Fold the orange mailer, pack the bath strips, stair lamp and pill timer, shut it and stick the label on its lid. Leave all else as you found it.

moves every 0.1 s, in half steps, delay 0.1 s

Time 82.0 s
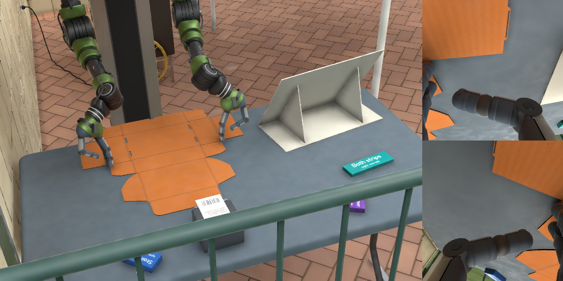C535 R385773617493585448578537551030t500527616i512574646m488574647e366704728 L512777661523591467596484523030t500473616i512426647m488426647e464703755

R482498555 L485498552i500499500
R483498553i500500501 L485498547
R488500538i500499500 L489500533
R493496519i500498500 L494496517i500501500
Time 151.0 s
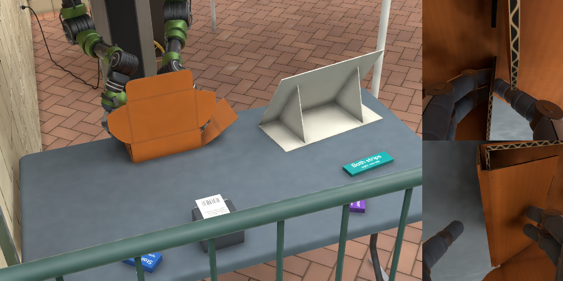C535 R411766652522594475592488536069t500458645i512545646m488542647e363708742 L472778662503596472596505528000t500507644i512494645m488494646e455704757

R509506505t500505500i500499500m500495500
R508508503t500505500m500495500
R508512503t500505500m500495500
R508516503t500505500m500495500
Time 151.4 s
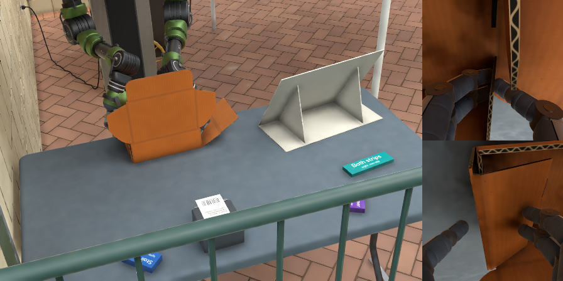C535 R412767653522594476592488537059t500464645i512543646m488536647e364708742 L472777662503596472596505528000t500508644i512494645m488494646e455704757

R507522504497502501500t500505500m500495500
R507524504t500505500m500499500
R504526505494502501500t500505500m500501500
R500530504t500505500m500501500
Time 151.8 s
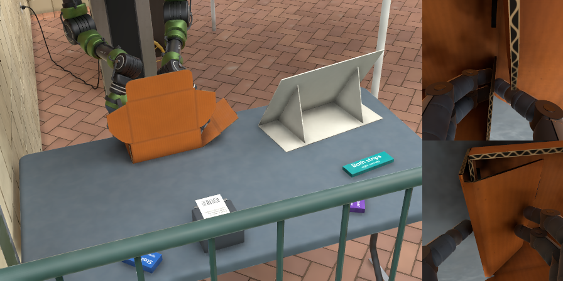C535 R414770654522594475592488537051t500470645i512543646m488533647e364708741 L472777662503596472596505528000t500508644i512494645m488494646e455704757

R495530504494500501500t500505500
R491526504t500503499i500497500m500496499
R492524505494500499500t500503499i500494500m500494499
R495526504486500496500t500503499m500493500
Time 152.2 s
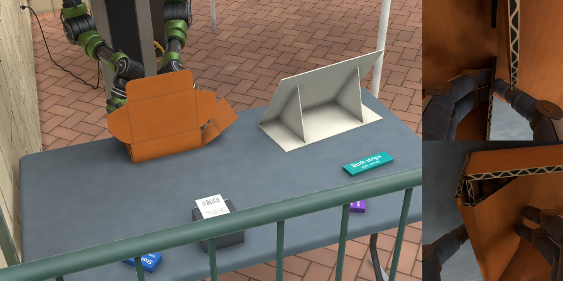C535 R413774654521594472593490537047t500474645i512543646m488534646e364708742 L472777662503596472596505528000t500508644i512494645m488494646e455704757

R497528505483500494500t500504499i500496500m500495500
R493526503486500496500i500497500m500495500
R490522501t500504499i500496500m500495500
Rt500505500i500496500m500494500
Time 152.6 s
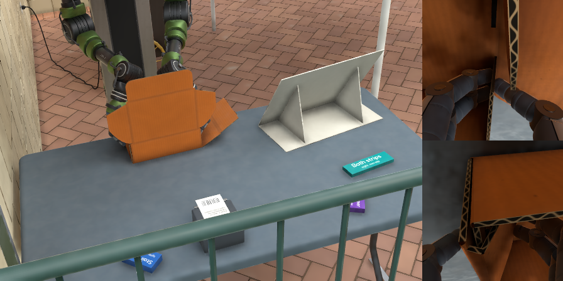C535 R413778654524590465592490537040t500477644i512537646m488530646e362709745 L472777662503596472596505528000t500508644i512494645m488494646e455704757

Rt500505499i500495499m500493499
Rt500505499i500495499m500491499
Rt500506499i500494500m500490499
Rt500506499
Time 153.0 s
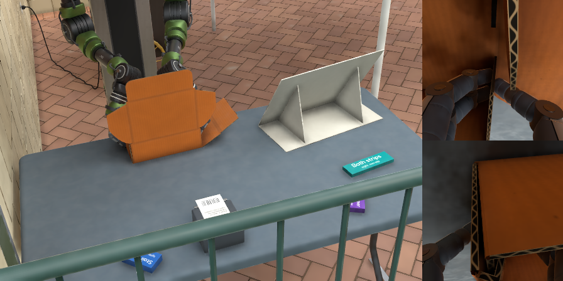C535 R412779654524590464592490537033t500481644i512534646m488528646e361709746 L472777662503596472596505528000t500508644i512494645m488494646e455704757

Rt500508498i500494499m500490498
Rt500509498i500494499m500488498
Rt500509497i500494499
Ri500494499
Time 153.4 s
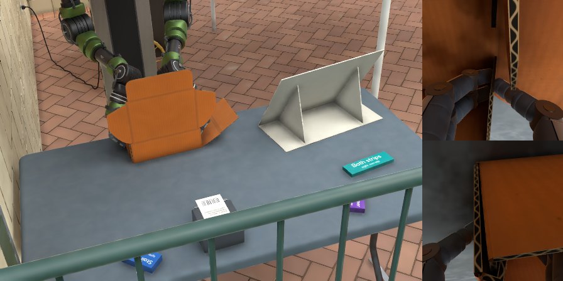C535 R412780654524590464592491537029t500483644i512531646m488526646e361709746 L472777662503596472596505528000t500508644i512494645m488494646e455704757

Rm500489497
hold
R500502500t500513496i500492499m500486496
R498502499t500513495i500492498m500485496
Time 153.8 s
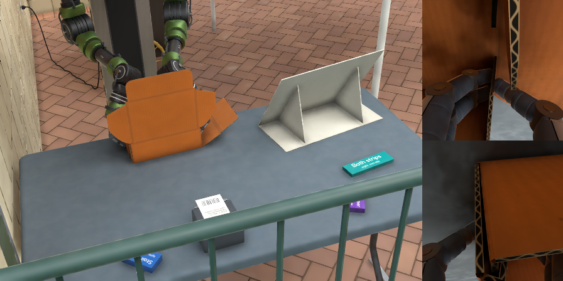C535 R412780654524590464592491538027t500483644i512529646m488525646e361709746 L472777662503596472596505528000t500508644i512494645m488494646e455704757

R498502499499502502500t500515494i500491498m500484495
R498502499t500515494i500490498m500483495
R497500501501500498500i500490498m500482495
R496500500504496490500t500515494i500490497m500482494
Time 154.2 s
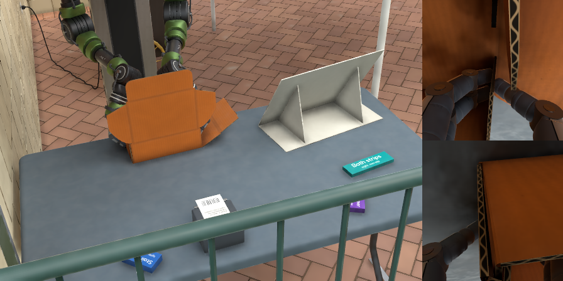C535 R411780654523590463592491537022t500486643i512527646m488523646e361709746 L472777662503596472596505528000t500508644i512494645m488494646e455704757

R496500500506492483500t500516494i500489498m500481494
R496498500508490479500
R494498501508490476500t500517493i500488497m500479493 Li500528480m500519491
R496496500508490476500i500486496m500478492
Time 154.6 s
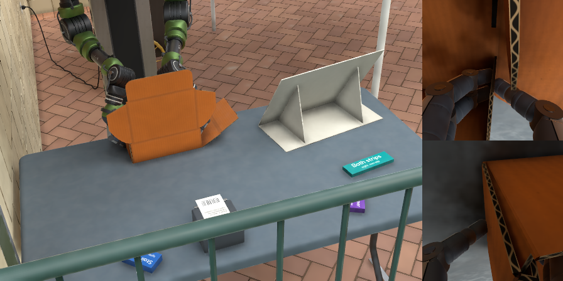C535 R411780654533589468589482541020t500488643i512527646m488523647e359709747 L472777662503596472596505528000t500508644i512494645m488494646e455704757

R497496501504492482500t500516493i500485495m500477491
Ri500484495m500476490
hold
Rt500516493i500483494m500475489
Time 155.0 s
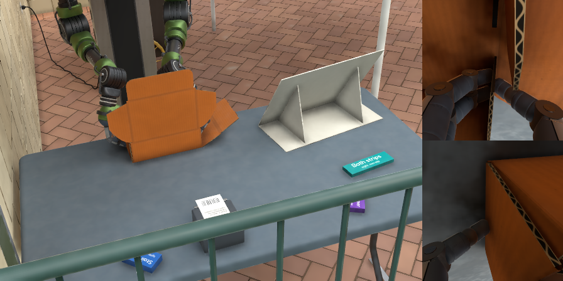C535 R410780654542586472586473544018t500490642i512526646m488523647e357710749 L472777662503596472596505528000t500508644i512494645m488494645e455704757

R500498500501498498500
Rt500517492i500483493m500474488
hold
Rt500518491i500482493m500473487
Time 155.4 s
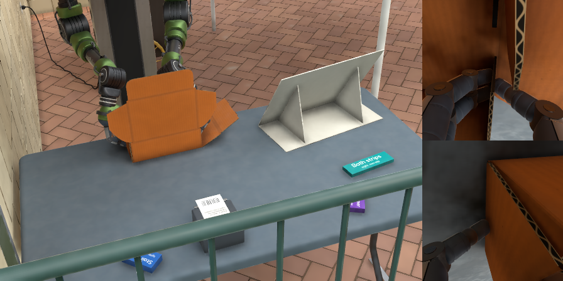C535 R410780654542586472585473544017t500490642i512525646m488522647e357710749 L472777662503596472596505528000t500508644i512494645m488494645e455704757

R502498501500502500500t500513495i500487496m500480493
R505498503499504506500t500504499i500496499m500494498
R510498504494508513500t500499500i500501500m500501500
R511500505493510519500
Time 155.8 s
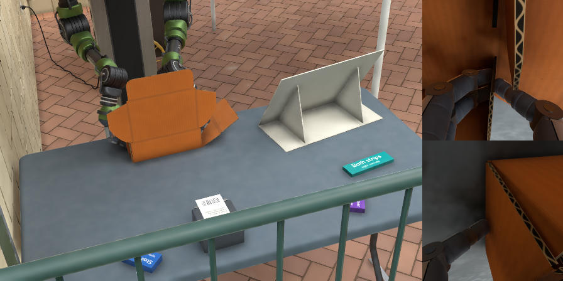C535 R410780654539587471587475543019t500488642i512526646m488523647e357710749 L472777662503596472596505528000t500508644i512494645m488494646e455704757

R514500504492510521500
R514500504492512524500
R514500504494510522500t500499501i500498500m500497499
R512500503495508516500t500505499i500495499m500494498
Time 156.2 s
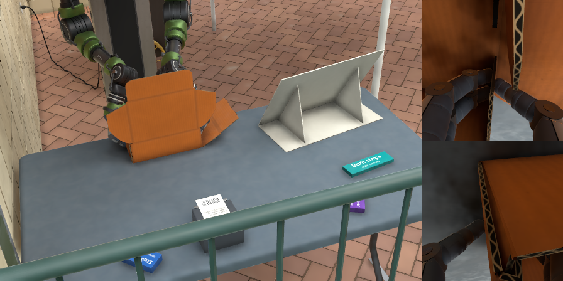C535 R412780654526590465592488538025t500484643i512527646m488524647e360709747 L472777662503596472596505528000t500508644i512494645m488494646e455704757

Rt500511496i500491498m500490497
Rt500515494i500491498
R504500500i500495499m500494499
Rt500509497i500499500m500498500
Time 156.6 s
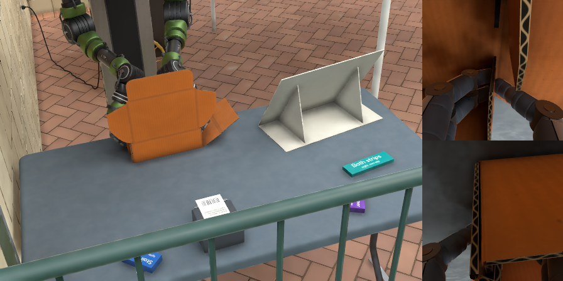C535 R412780654520590462593494536018t500485643i512521645m488518645e362709745 L472777662503596472596505528000t500508644i512494645m488495645e455704757

Rt500504500i500502501m500500501 Lm500517492
Rt500502500i500504501m500501500
R503500499t500512495i500497499m500495498
R498502499501498498500t500522488i500485495m500486495
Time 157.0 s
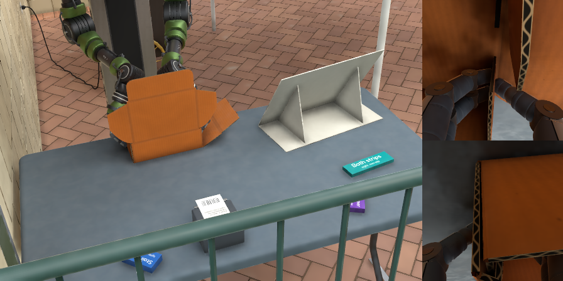C535 R412780654520590462593494536021t500484644i512523646m488520646e362709745 L473777662503596472596505529000t500508644i512494645m488495645e455704757

R495502497t500527484i500480492m500482493
R495500497500498496500t500523487i500485494
R497498498503496492500t500521489i500489497m500487496
R497498501503494488500
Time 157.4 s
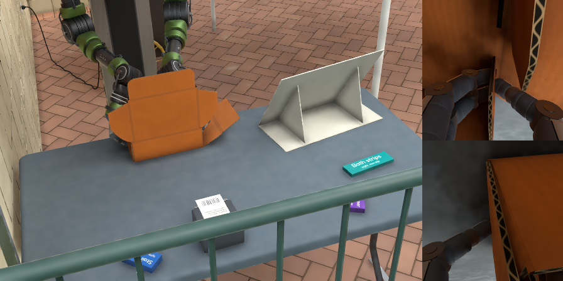C535 R411780654522590463593492537004t500493640i512514642m488513644e362709745 L473777662504596472596505529000t500508644i512494645m488495645e455704757

R497498501504490482500t500520489i500488497m500485495
R497498501505490480500t500520488i500486495m500483493
R496498500506488478500t500521488
R497496498506490478500 Li500529479
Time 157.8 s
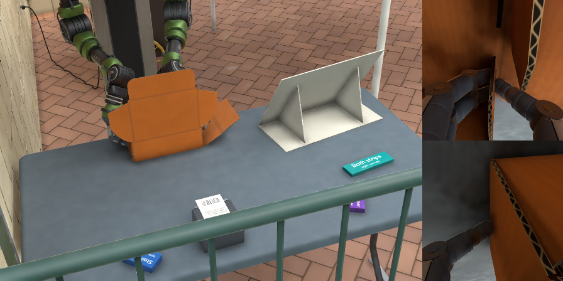C535 R411780654533589468590482541003t500494640i512515644m488514645e359710747 L473777662503596472596505529000t500508644i512494645m488495645e455704757

R498496499506492483500
R499496502
hold
hold
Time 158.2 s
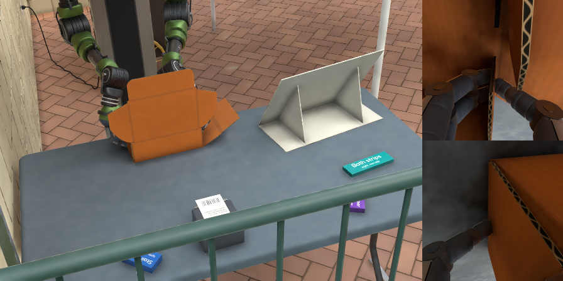C535 R410780653539587471587475542003t500493641i512514644m488513645e358710748 L473777663503596472596505528000t500508644i512494645m488495645e455704758

R500496504503494492500
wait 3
Rt500515492i500490496m500488495
Rt500505498i500497499m500497499
Rt500499500i500501500m500501500
Rt500498500i500503500m500502500
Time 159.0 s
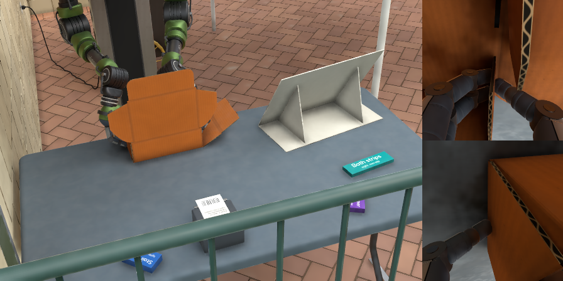C535 R411780653540587471587475543005t500491642i512514644m488513646e357710748 L472777663503596472596505528000t500508644i512494645m488495645e455704758

R499498502t500498500i500504500m500504500
Rt500496500i500504500m500504500
Rt500491501i500507501m500506500
Rt500489502i500508501m500506500
